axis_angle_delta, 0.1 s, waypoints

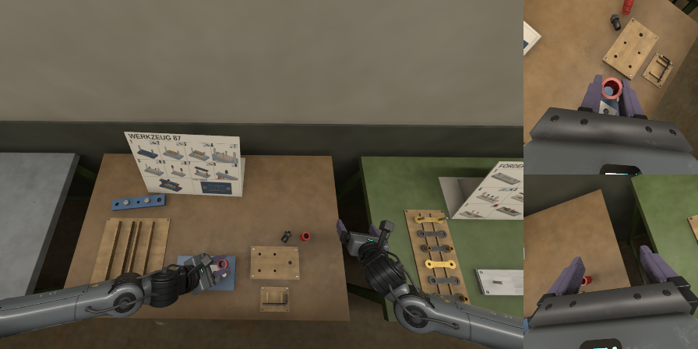R 311 -301 235, 62 -10 -78, -15 -99 0, 94. L 201 126 184, 24 -55 -80, -91 -41 1, 30. Base. Head 0 69. Camera 216 0 951, 36 0 -93, 0 -100 0

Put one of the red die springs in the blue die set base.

right position: 0.0 0.0 -0.1; rotation: -0.84 -0.14 -0.53 0.1
left position: -2.3 0.2 1.0; rotation: -0.27 -0.13 -0.95 6.9; gripper: 0.0
base: 0.0 0.0 0.0
